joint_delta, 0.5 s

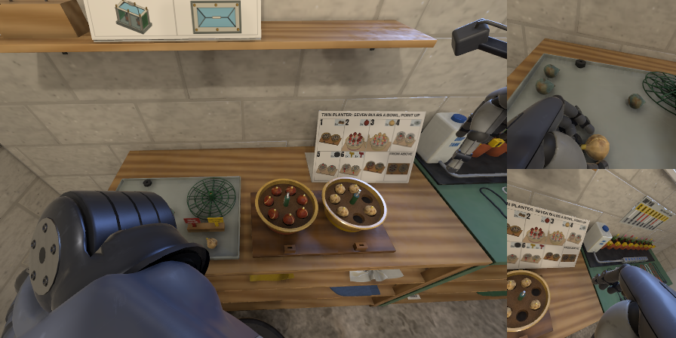R joints 98 20 -70 97 -116 102 -111, 553 -27 462, 0 0 -100, 100 0 0, 96, tips 15 -12 123, 21 106 124, 4 106 125, -13 107 122, -28 104 102. L joints -46 0 74 81 -72 63 147, 31 555 27, 64 -35 -68, -49 -87 0, 24, tips 15 -19 125, 15 -74 125, 7 -43 74, -10 -41 66, -22 -39 60. Torso joints 848. Base. Head 43 47. Camera 108 54 699, 49 46 -73, 68 -73 0

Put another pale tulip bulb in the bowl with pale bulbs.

L500500500500500500500478t500490499i501509499m500500500r500500500l501500499 B500500500
